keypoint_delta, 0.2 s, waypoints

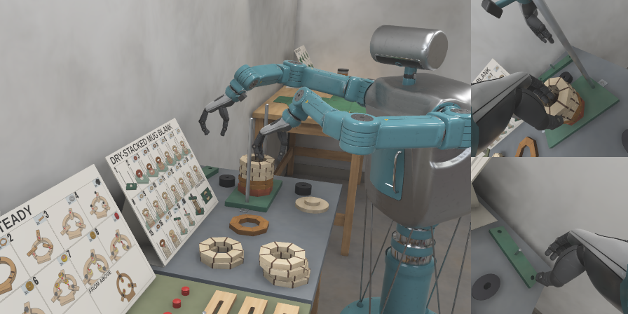R -56 480 1729, 0 100 0, -98 0 18, 41, tips 15 19 125, 21 75 125, 4 75 125. L 133 509 1563, 0 100 0, 96 1 -27, 42, tips 15 -18 124, 21 -76 126, 4 -75 126. Base. Camera 652, 1 31 95, 100 -4 0

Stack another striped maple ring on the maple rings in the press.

R501499499495500501504500500t500500500i500500500m500500500 L519492423505501498496501500t500500500i500500500m500500500 B500500500
